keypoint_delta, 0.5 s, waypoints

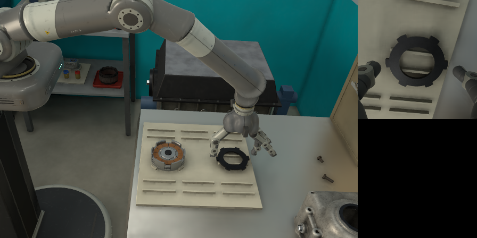R 248 812 853, 1 100 0, 99 -2 10, 119, tips 0 -72 176, 30 125 157, 0 70 178, -30 124 157. Base. Camera 873, 4 63 78, 100 -7 0

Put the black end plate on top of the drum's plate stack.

R500526500497500500506499501t500500500i500500500m500499501r500500500
